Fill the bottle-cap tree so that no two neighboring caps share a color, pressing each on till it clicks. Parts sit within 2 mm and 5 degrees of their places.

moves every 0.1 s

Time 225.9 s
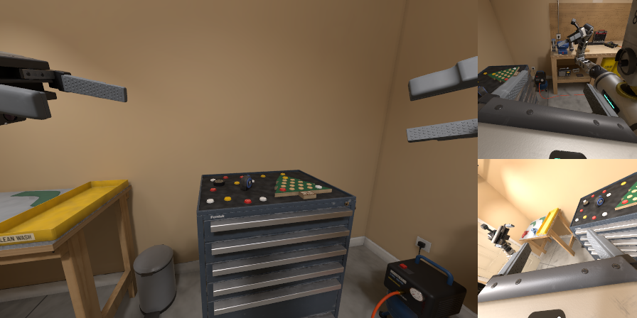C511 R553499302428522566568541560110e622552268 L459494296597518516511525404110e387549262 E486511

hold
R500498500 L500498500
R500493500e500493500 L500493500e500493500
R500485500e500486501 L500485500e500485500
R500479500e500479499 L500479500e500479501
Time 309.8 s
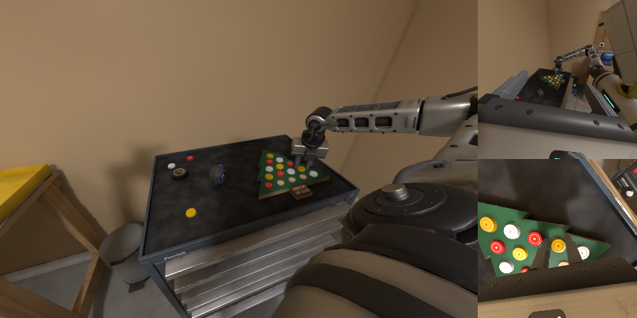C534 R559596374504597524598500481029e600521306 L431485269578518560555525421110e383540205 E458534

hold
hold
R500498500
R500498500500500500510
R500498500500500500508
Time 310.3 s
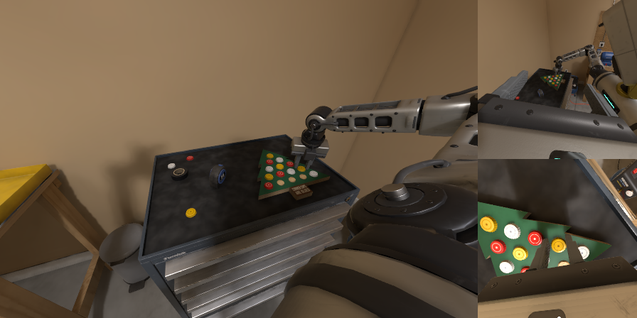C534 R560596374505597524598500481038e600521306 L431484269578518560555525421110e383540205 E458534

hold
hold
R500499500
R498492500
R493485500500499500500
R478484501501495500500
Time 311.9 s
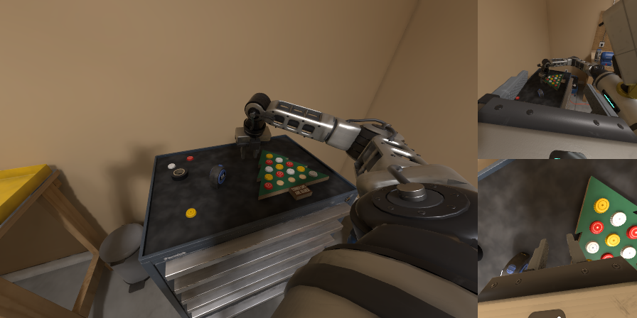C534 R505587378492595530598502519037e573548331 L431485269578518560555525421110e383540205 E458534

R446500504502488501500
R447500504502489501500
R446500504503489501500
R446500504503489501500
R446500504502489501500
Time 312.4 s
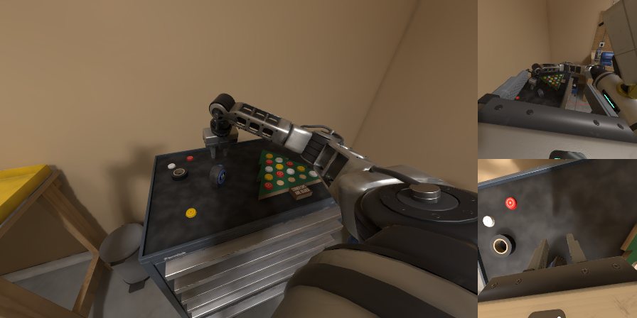C534 R476587380485594531592502540037e549554338 L431485269578518560555525421110e384540205 E458534

R446501504502489501500
R446502503503488501500
R447502503503488501500
R447503504502489501500
R446504504502489501500
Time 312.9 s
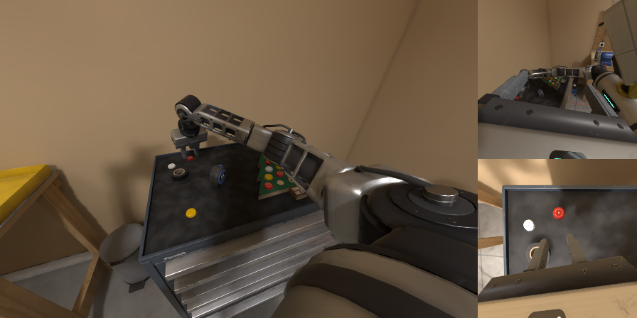C534 R447587382477593530581501558037e524553337 L431485269578518560555525421110e383540205 E458534

R448507504503489501500
R459511504502492501500
R471515503501494501500
R484514502501497501500
R495511501
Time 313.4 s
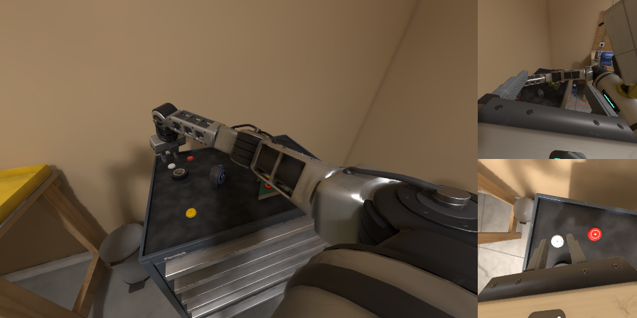C534 R428593383472592529573500569037e505551331 L431485269578518560555525421110e384540205 E458534

R500507501
hold
hold
hold
R499508500500500500511
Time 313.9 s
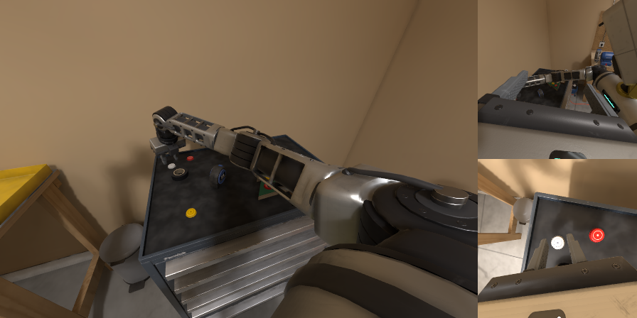C534 R428595383472591530573500569037e505552331 L431485269578518560555525421110e384540205 E458534

R497515500
R497514500
R499508500
R500504500
hold
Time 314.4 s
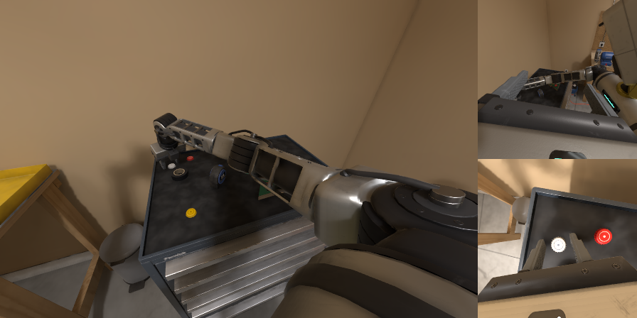C534 R427600383472591530573500569048e504553330 L431485269578518560555525421110e383540205 E458534

hold
hold
R501500500500500500460
R501500501500500500460
R500500501500500500461
hold
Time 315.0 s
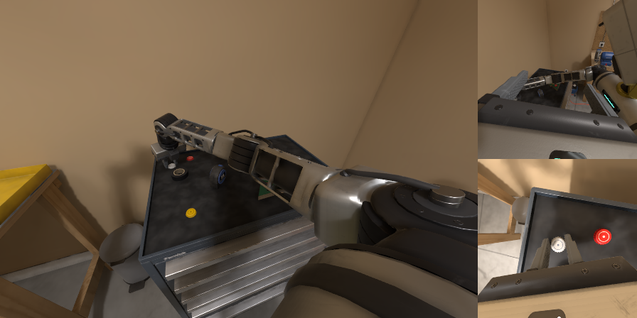C534 R427600383472591530573500569029e504553330 L431485269578518560555525421110e383540205 E458534

R500495500
R500486500
R504474499
R509464497500502500500
R521462494500504500500
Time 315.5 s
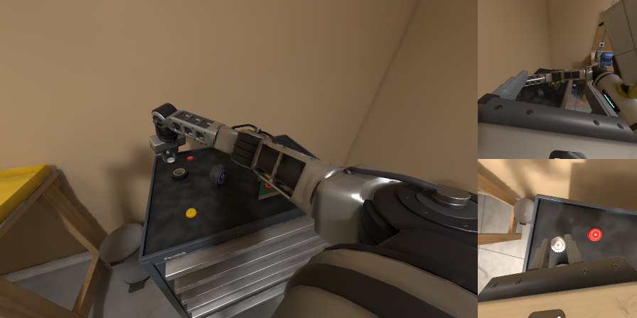C534 R429590383472591530573500568029e507550332 L431485269578518560555525421110e384540205 E458534

R535468490499507500500
R547477488499509500500
R552485486499510500500
R554491485500510499500
R554494485500510499500
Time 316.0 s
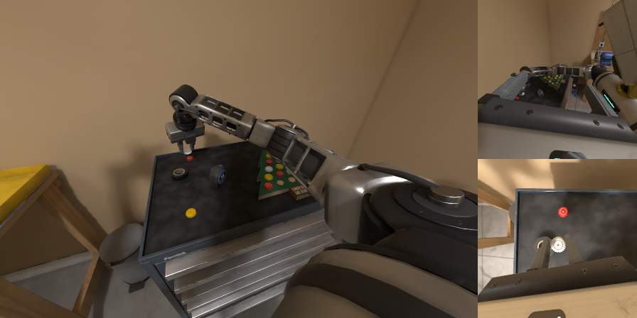C534 R452578376477591534583500556029e531551339 L431485269578518560555525420110e383540205 E458534

R555496485499510499500
R556498485499511500500
R555499485499511500500
R555500485499511500500
R555501485499511499500
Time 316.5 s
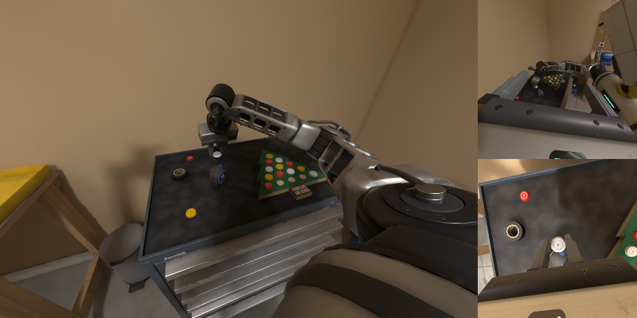C534 R481577369484591538592500539029e558551337 L431485269578518560555525420110e383540205 E458534

R555501485499511499500
R555502485499510500500
R555503485499510500500
R555505485500511500500
R555506485500511500500
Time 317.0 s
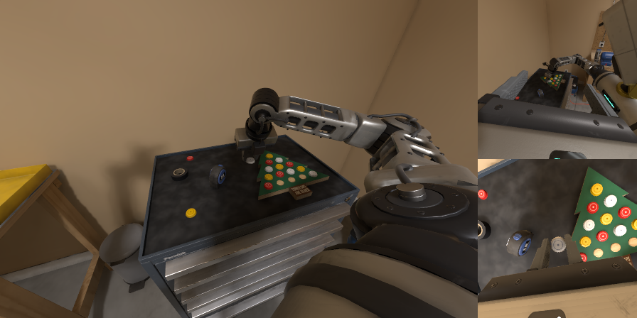C534 R511578361492591540598500520029e585540324 L431485269578518560555525420110e383540205 E458534

R554510485499510500500
R551516485499510500500
R541522488500508500500
R526527493500505499500
R512526497
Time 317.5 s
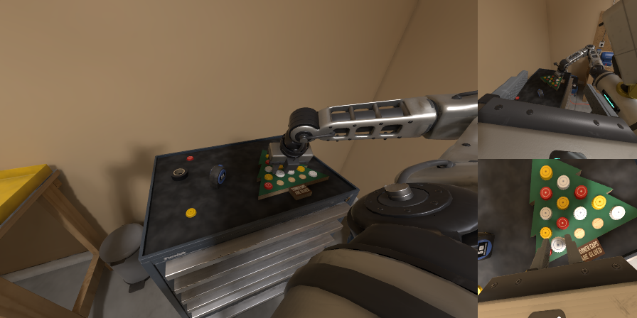C534 R533586355497591541600500505029e600521306 L431485269578518560555525420110e383540205 E458534

R504519500
R501510500
hold
hold
hold
R499503500
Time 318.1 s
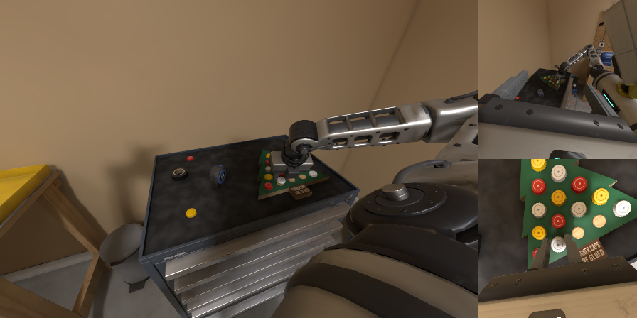C534 R535593354499591541600500504029e600521306 L431485269578518560555525421110e384540205 E458534

R499507500
R500508500
R500507500
hold
hold
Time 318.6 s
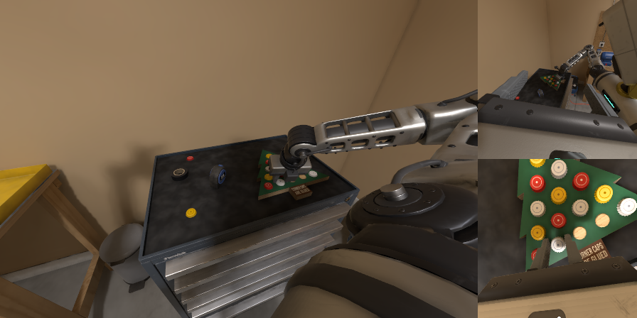C534 R535596354499591541600500504029e599522308 L431485269578518560555525421110e384540205 E458534

hold
R500507500
R500511500
R500515499
R500515500
R500508500
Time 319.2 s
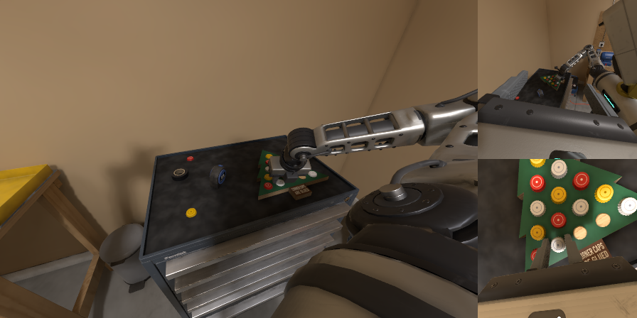C534 R535596355498590543600500504029e599522308 L431485269578518560555525421110e383540206 E458534

R500500500
R500498500498500500500
hold
hold
R500498500
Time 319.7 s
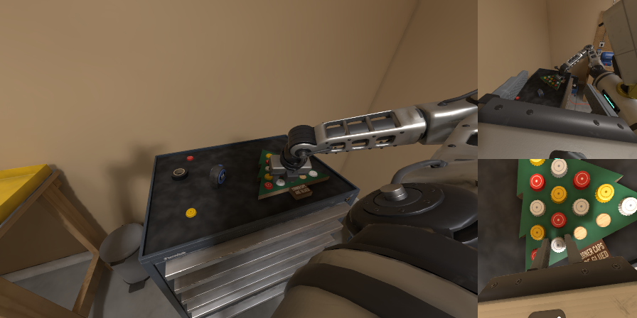C534 R535596354498592540600500505029e599522307 L431485269578518560555525421110e383540205 E458534

R500498500500500500510
R501498500500500500508
hold
hold
R499499500
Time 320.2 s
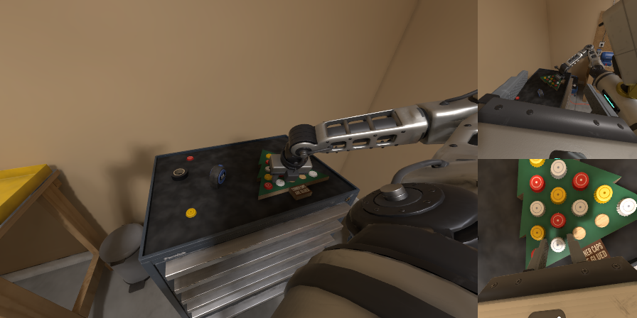C534 R535595354498592540600500504037e599521307 L431485269578518560555525421110e383540205 E458534

R497492499
R493484497500498500500
R480482492499493499500
R465484487499488499500
R453489483498484499500
